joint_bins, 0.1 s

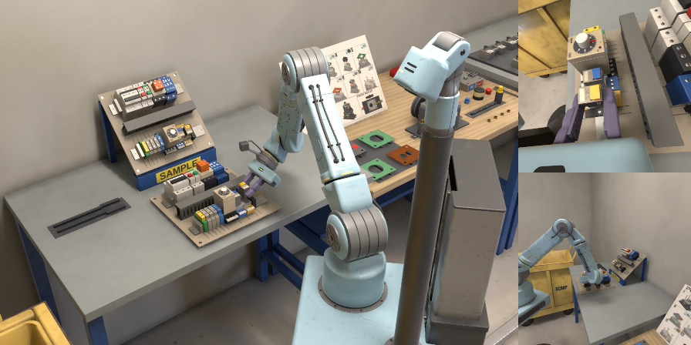R joints 60 43 -4 114 38 82 -1, 388 -295 75, 58 62 -53, 73 -69 0, 27. Torso joints 528. Base. Camera 60 1122 1089, 16 -82 -55, -98 -18 -3

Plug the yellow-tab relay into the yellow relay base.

128 129 129 128 129 128 127 5 128 128 128 128
